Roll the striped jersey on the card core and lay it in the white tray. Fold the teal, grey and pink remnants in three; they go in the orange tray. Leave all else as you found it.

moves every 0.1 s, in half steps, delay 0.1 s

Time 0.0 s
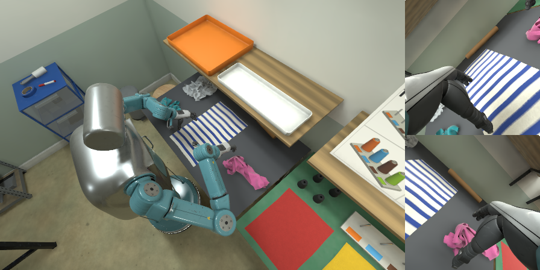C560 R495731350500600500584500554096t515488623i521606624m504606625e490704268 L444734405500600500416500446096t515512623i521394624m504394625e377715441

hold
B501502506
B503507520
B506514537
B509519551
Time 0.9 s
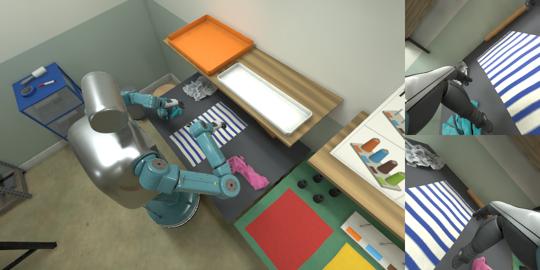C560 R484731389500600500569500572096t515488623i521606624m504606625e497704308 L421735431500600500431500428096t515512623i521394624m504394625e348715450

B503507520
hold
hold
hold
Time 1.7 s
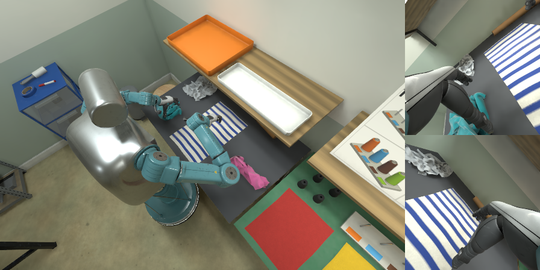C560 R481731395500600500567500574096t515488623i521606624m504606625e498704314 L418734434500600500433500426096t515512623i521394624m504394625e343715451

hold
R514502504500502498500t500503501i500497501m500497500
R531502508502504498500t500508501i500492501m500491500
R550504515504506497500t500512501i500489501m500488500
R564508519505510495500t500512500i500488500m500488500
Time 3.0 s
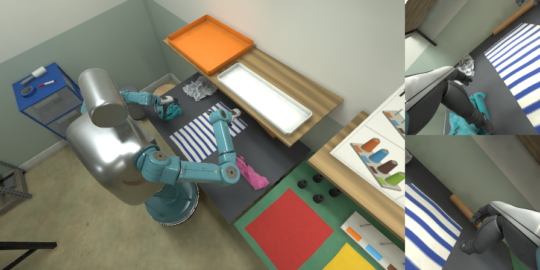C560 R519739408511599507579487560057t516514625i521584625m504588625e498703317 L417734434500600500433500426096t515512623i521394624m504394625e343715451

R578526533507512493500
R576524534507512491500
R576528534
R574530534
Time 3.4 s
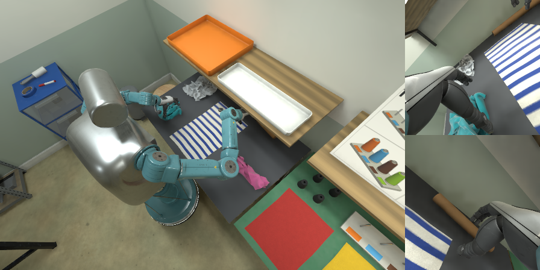C560 R536744415517598510583480552066t515506625i521587625m504588625e497704325 L417734434500600500433500426096t515512623i521394624m504394625e343715451

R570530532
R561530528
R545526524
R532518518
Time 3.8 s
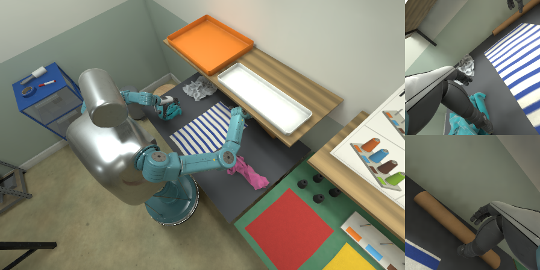C560 R550751421517598510583480552066t515506625i521587625m504588625e495702336 L417734434500600500433500426096t515512623i521394624m504394625e343715451

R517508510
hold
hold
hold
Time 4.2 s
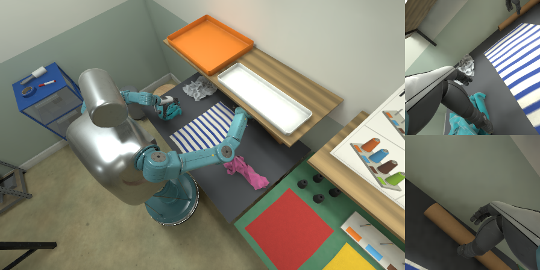C560 R553752423517598511583480552066t515506625i521587625m504588625e494702339 L417734434500600500433500426096t515512623i521394624m504394625e343715451

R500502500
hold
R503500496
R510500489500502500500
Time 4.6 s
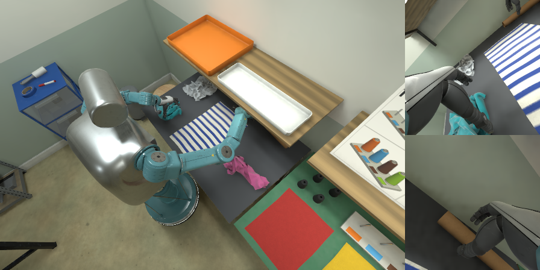C560 R553753423517598511583479552066t515506625i521587625m504588625e494702339 L417734434500600500433500426096t515512623i521394624m504394625e343715451

R519500480
R526502473
R528504469
R528504469500502500500
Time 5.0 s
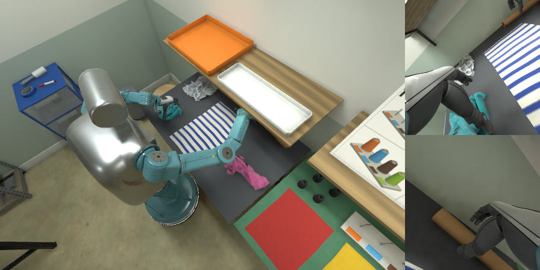C560 R557753419518598511583479551066t515506625i521587625m504588625e495702336 L417734434500600500433500426096t515512623i521394624m504394625e343715451

R523508477
R516512484
R512522487
R507530493
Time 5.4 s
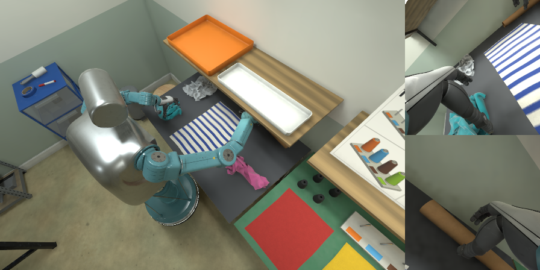C560 R562755414517598511584480551066t515506625i521587625m504588625e495702335 L417734434500600500433500426096t515512623i521394624m504394625e343715451

R504534497
R502530498
R500520500
hold
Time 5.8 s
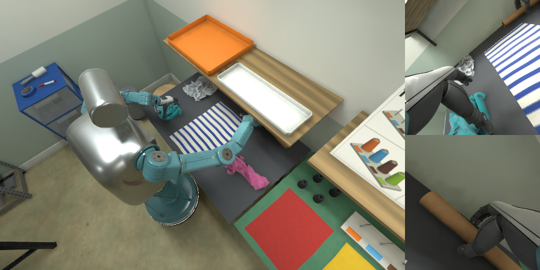C560 R563761413517598511584480551066t515506625i521587625m504588625e494703337 L417734434500600500433500426096t515512623i521394624m504394625e343715451

R500502500
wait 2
Rt500502500i500497500m500497500
Rt500507500i500491500m500492500
Rt500511500i500488500m500488500
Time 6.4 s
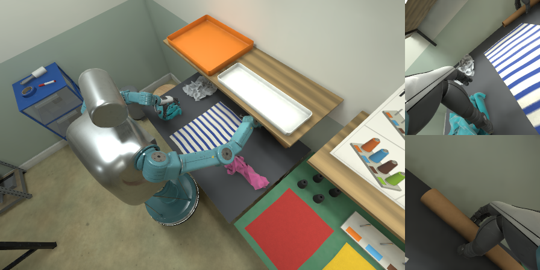C560 R563762413518598511584479551064t515507625i521586625m504586625e494703337 L417734434500600500433500426096t515512623i521394624m504394625e343715451

Rt500510500i500488500m500488500
Rt500510500i500501500m500488500
Rt500510500m500488500
Rt500503500i500502500m499500500
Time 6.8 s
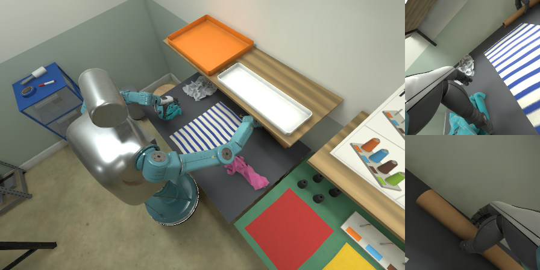C560 R563762413518598511584479551041t515518625i521577625m504573626e494703337 L417734434500600500433500426096t515512623i521394624m504394625e343715451

Rt500505498i500491499m500499498
Rt501512497i500486498m500496497
Rt501516496i500486497m501493497
Ri500490498
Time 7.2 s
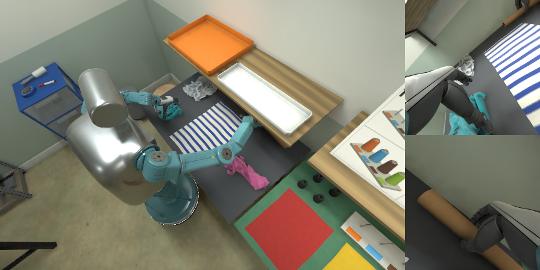C560 R563762413518598511584480551038t515520624i521572625m504573625e494703337 L417734434500600500433500426096t515512623i521394624m504394625e343715451

Rt501517496i499489498m500492498
Rm500492499
hold
hold
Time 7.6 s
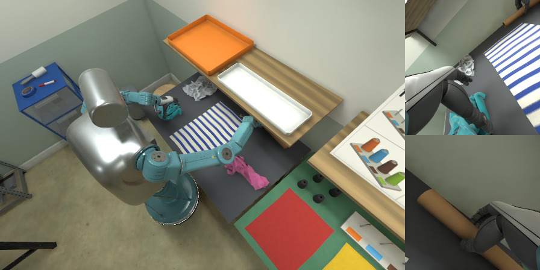C560 R563762413518598511584479551036t515520624i521571625m504572625e494703337 L417734434500600500433500426096t515512623i521394624m504394625e343715451

hold
R498486500e508492489
R494470499
R488456496500498498500
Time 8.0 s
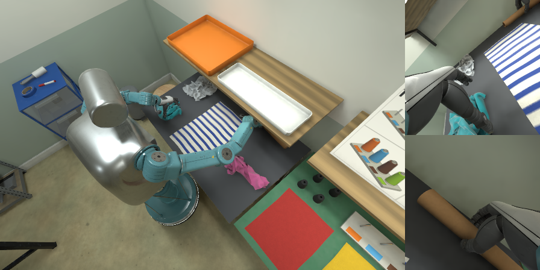C560 R563760413518598511584479551036t516520624i521571625m504572625e495702335 L417734434500600500433500426096t515512623i521394624m504394625e343715451

R478450497500496500500
R464450501500492500500
R446454509500490500500
R431462517500490500500
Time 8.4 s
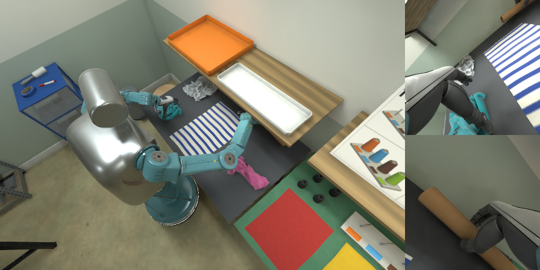C560 R556750413518598511581479554036t516520624i521571625m504572625e498702327 L418734434500600500433500426096t515512623i521394624m504394625e343715451

R422466524500490500500
R418474525500490502500
R418482523500490502500e499502496
R422488522498490502500
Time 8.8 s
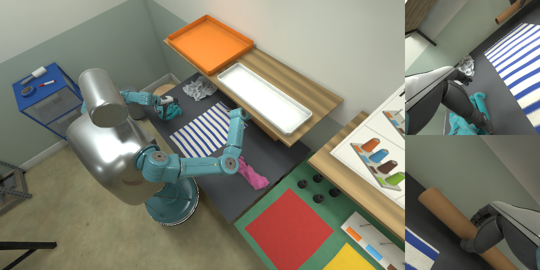C560 R540744418517598513577479560036t516520624i521571625m504572625e497703325 L417734434500600500433500426096t515512623i521394624m504394625e343715451

R425492520497490504500
R425494520497492504500
R424496522497492504500
R424496522497492504500
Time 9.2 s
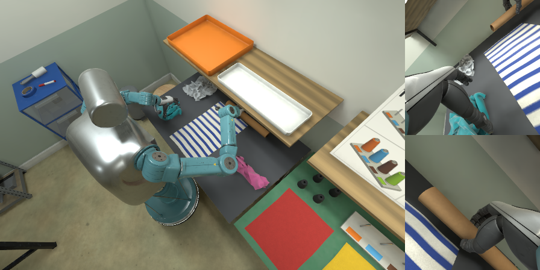C560 R524742422515598513574481565036t516520624i521571625m504572625e496705327 L418734434500600500433500426096t515512623i521394624m504394625e343715451

R424496522497492504500
R422496524497492504500e491506525
R422498524496492501500e490506527
R427498520496492501500e488508529
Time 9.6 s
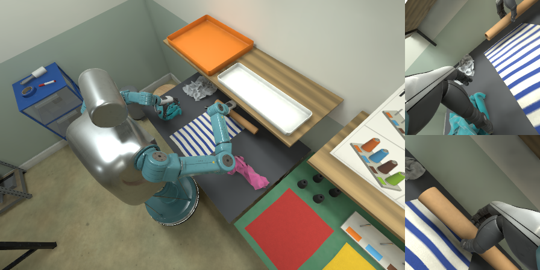C560 R507741426512599512570483569036t516520624i521571625m504572625e493707332 L417734434500600500433500426096t515512623i521394624m504394625e343715451

R435498520497494504500t500517496i500490498e486508526
R450498515498494502500
R462500511498496502500
R481500506
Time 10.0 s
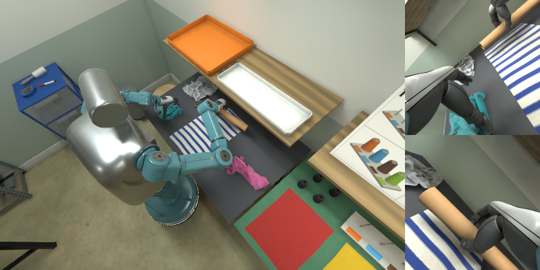C560 R494741430510599510567486573036t515520624i521571625m504572625e491708336 L417734434500600500433500426096t515512623i521394624m504394625e343715451

R494500501
R500500500
hold
hold
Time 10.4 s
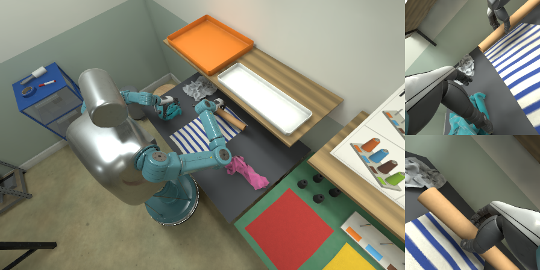C560 R493741430509599510567486573036t515520624i521571625m504572625e490708337 L417734434500600500433500426096t515512623i521394624m504394625e343715451

B497500498
B487501493
B473502486
B460504480
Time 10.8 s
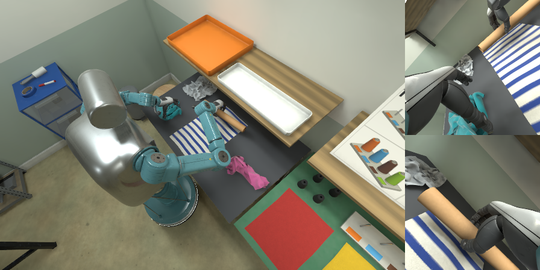C560 R491742424509599509568487572036t515520624i521571625m504572625e486708330 L416735430500600500432500427096t515512623i521394624m504394625e342715448

B450505475
B443505471
B440506469
B442506470
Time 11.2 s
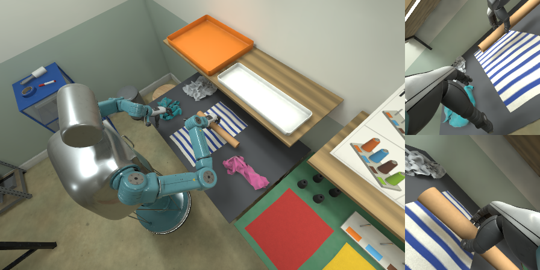C560 R479741397510599509574486565036t515520624i521571625m504572625e467708305 L405734410500600500426500433096t515512623i521394624m504394625e333715434

B447505472
B454504476
B465503482
B478502488
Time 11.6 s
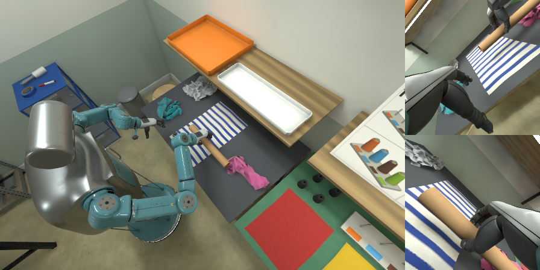C560 R467741375511599508579486560036t515520624i521571625m504572625e448708284 L394734393500600500421500439096t515512623i521394624m504394625e324715423

B491501495
hold
hold
hold
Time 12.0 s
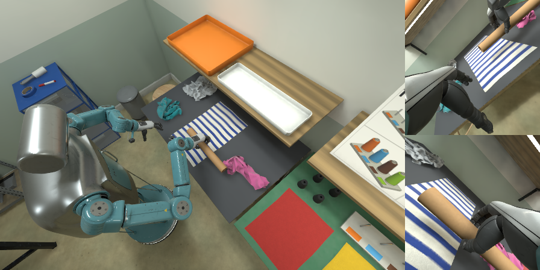C560 R466741373511599508580486559036t515520624i521571625m504572625e446708282 L393735392500600500420500440096t515512623i521394624m504394625e323715422

hold
hold
hold
R490500515 L497500506t500495501i500505501m500506500
R480500532498500502500 L493500509t500489501i500511501m500511500
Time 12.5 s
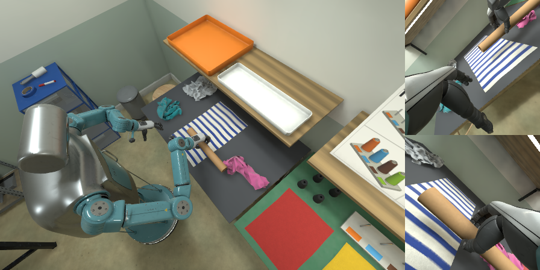C560 R466741373511599508580486559036t515520624i521571625m504572625e446709283 L393734392500600500420500440096t515512623i521394624m504394625e323715422

R469504548496500501500 L488502517t500489501i500512501m500512500
R462506557496500501500 L485502522t500488500i500512500m500512500
R457512563496500501500 L484502526t500488500i500511500m500512500
R457516565496498501500 L484504526t500490500i500506500m500503500
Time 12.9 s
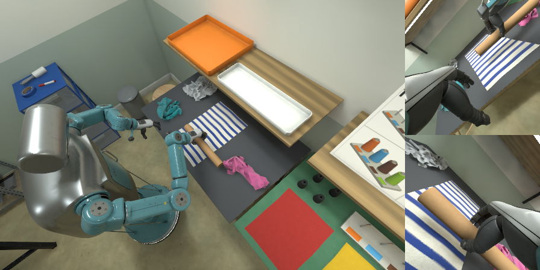C560 R459742384510599505580489559036t515520624i521571625m504572625e441709296 L390735395500600500420500440073t515498624i521410626m504409625e317713424

R460522561494498503500 L482506528t500498500i500501500m500501500
R467526554494500503500e472492559 L482506528t500496500i500504500m500504500
R472528545496500501500e473492549 L482506528t500491500i500509500m500511500
R477532537496500501500 L484508526500502500500t500489500i500511500m500512500
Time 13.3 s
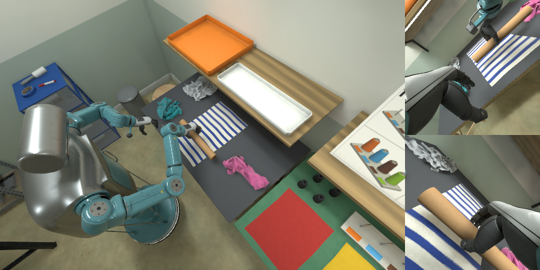C560 R451747396508600501580493560036t515520624i521571625m504572625e435708308 L387736401500600500420500440061t515491624i521416626m504414625e309710427

R482540528t500517497m500492497 L487510524t500493500
R485546520 L491514523t500489498i500508499m500504499
R490544513 L493512519t500501500i500503500m500502500
R495534507 L496510514t500501500i500501500
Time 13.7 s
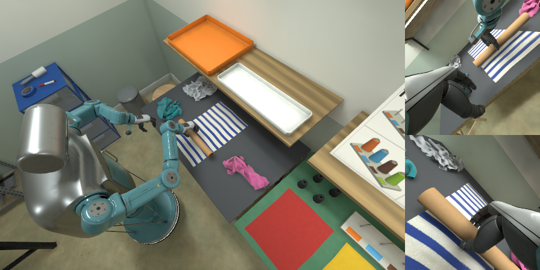C560 R447756401507600499580495560036t515519624i521571625m504571625e429709313 L384738406500600500420500440037t516478624i521427625m504425625e302707428

R499520504 L499506508t501487498i500510498m500506499
Lt500499500i500501500m500502500
R500500500 Lt500492499i500505499m500503499
Lt499506501i500495501m500499501
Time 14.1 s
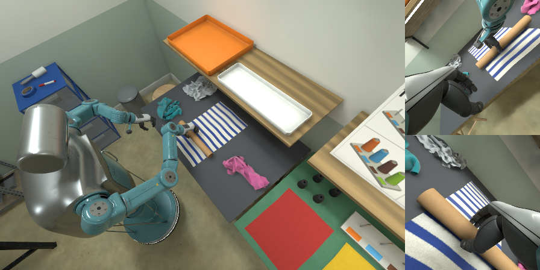C560 R447760402507600499580495560036t515519624i521570625m504571625e428710314 L384739408500600500420500440029t516474623i521432625m504428625e301707428

hold
R500500500
R500504500
R500506500
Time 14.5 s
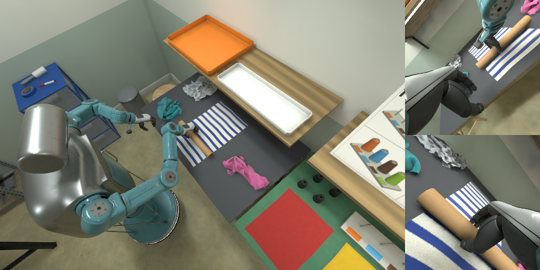C560 R447760402507600499580495560036t515519624i521570625m504571625e428710314 L384739408500600500420500440035t515478624i521428625m504427626e301707428

R500506500500498500500
R500506500
R500508500
R500506500
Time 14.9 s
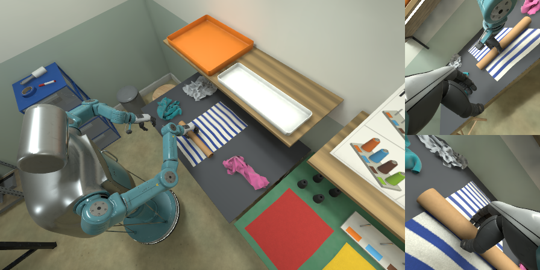C560 R447761402507600499579495561036t515519624i521570625m504571625e427711313 L384739408500600500420500440036t515479624i521428625m504427626e301707428

R500506500
R500508500
R500508500500500502500
R500500500500500500500
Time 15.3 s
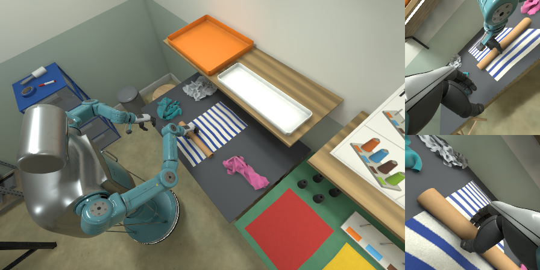C560 R446762402507600500579495561036t515519624i521570625m504571625e427711313 L384739408500600500420500440036t515479624i521428625m504427626e301707428

hold
hold
hold
hold
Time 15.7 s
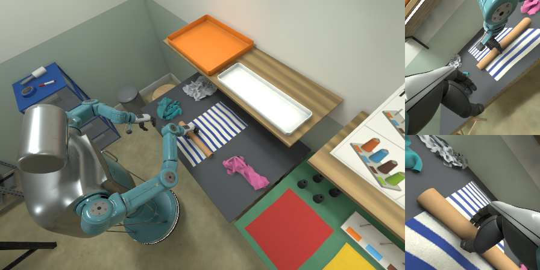C560 R446762402507600500579494561036t515519624i521570625m504571625e427711313 L384739408500600500420500440036t515479624i521428625m504427626e301707428

hold
hold
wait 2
R502500502500502502500
Re503492504
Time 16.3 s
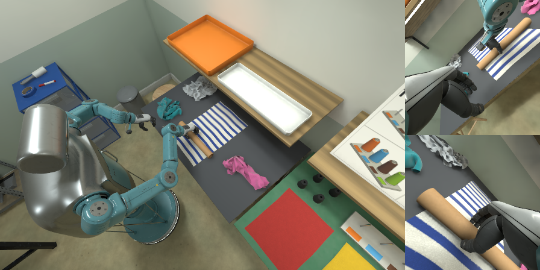C560 R446762402507600500579495561036t515519624i521570625m504571625e427711314 L384739408500600500420500440036t515479624i521428625m504427626e301707428

R502500502500502500500
R502502500e508490503
R500500500500502500500e506492503
Re502496500
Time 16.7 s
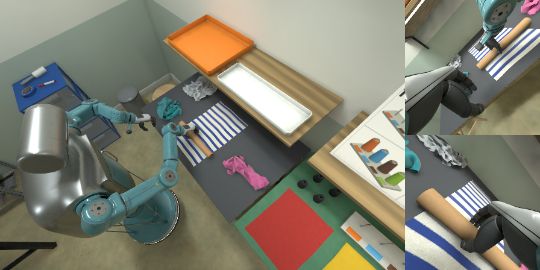C560 R447762402507600499580495560036t515519624i521570625m504571625e428709314 L384739408500600500420500440036t515479624i521428625m504427626e301707428

hold
hold
R500502500t501514498i500494499m501495499
Rt500505500i500498500m500498500
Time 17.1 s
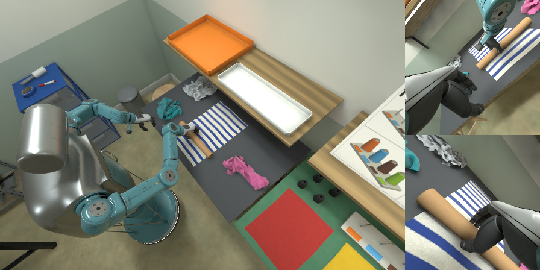C560 R447762402506600500580495559036t515519624i521570625m504571625e428709314 L384739408500600500420500440036t515479624i521428625m504427626e301707428

Rt500499500i500501500m500501500
Rt500498500i500501500
Rt500498500i500502500m500502500
Rt500498500i500502500m500503500
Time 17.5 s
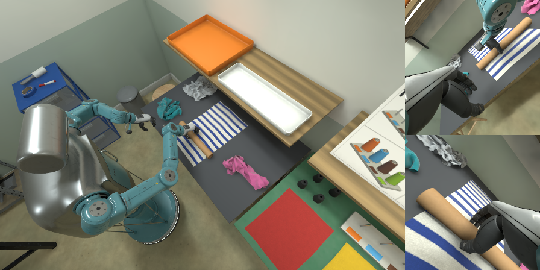C560 R447762402506600499580495559041t515516625i521572625m504572625e428709314 L384739408500600500420500440036t515479624i521428625m504427626e301707428

Rt500495500i500506500m500507500
Rt500492499i500511500m500511500
Rt500494499
Rt501497500
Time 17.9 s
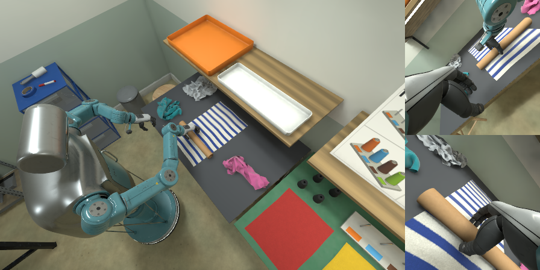C560 R447762402506600499580495559057t514510624i521582625m504583625e428709314 L384739408500600500420500440036t515479624i521428625m504427626e301707428

hold
Ri500501500
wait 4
R500484500 L502502500
R500468500 L504504501
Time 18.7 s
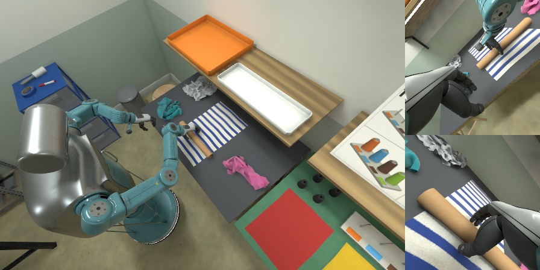C560 R447761402506600499580495559060t515509624i521584625m504584625e429708314 L384739408500600500420500440036t515479624i521428625m504427626e301707428

R498454500500498498500 L508506501
R499452496500496500500t500503500i500497500m500497500 L514508500
R500464486t500508500i500491500m500492500 L522514501
R502480472499500504500t500503500i500496500m500495500 L530518500
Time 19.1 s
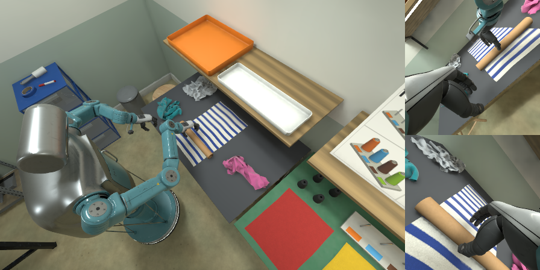C560 R446752401507600500579495561054t515512625i521581625m504581625e432707312 L387741408500600500420500440036t515479624i521428625m504427626e304709427

R503492448499502506500t500506500i500497500m500499500 L541522497
R506496428501500506500t500501500i500498500m500499500e537514432 L549524496
R509498416501500508500t500504500i500495500m500495500 L553528495
R509500414499502508500t500504500m500495500 L555530493
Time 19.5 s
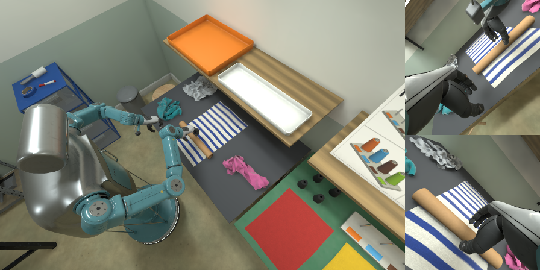C560 R448751387502600501580498560045t516516625i521576625m504577625e439710299 L397747408500600500420500440036t515479624i521428625m504427626e312713425

R504504422t500505500i500496500m500495500 L552530491
R499510429t500502500i500499500m501500500 L548532488
R499522435500500502500t500509498i500494499m500497499 L547534484
R498530439t500502499i500499500m500499500 L547536480
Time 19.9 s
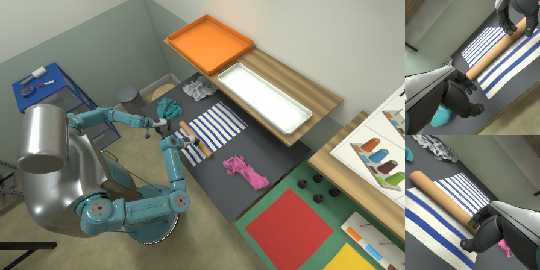C560 R448753372500600501580499560036t516521624i521572625m504574625e442713285 L407753405500600500420500440036t515479624i521428625m504427626e321718420

R498536443t500508499i500495500m500497500 L543534480
R496536451t499497501i500502501m500500501 L539532481
R497532463e501504462 L530526486
R498524473i500503500 L522520489
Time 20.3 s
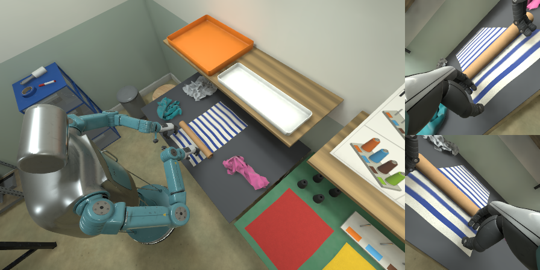C560 R448760361500600500580500560033t515523624i521571626m504572625e442715274 L416760401500600500420500440036t515479624i521428625m504427626e328721415

R498512486t500498500 L511510493
hold
hold
hold
R504504503t500503500i500498500m500497500 L502504502t500497500i500503500m500503500
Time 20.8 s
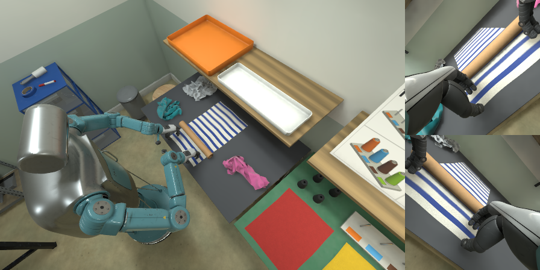C560 R448761360500600500580500560036t515521624i521572625m504572625e442715272 L417761401500600500420500440036t515479624i521428625m504427626e329722414

R507508505m500499500 L505508505t501491499i500505499m500503499
R507508505t501509498i500495499m500497499 L507510505t500498500i500502500m500502500
R505508505t500501500i500499500m500499500 L507508505t501491498i500506499m500504499e504494503
R507508505t500507499i500496499m500497499 L506508503t500502500i500499500m500501500
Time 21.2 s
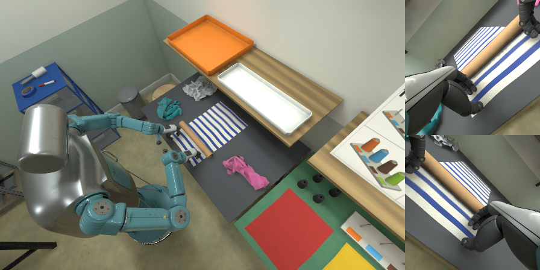C560 R449763360500600500580500560027t516527623i521569625m504570625e442715273 L418763402500600500420500440028t515474624i521432625m504430625e330721414

R505510505498500500500t499497501i500501500m500500501 L505508505
R504506503i500501501 L504506503t499505501
Rt500496501i500502501 Li500499501
hold
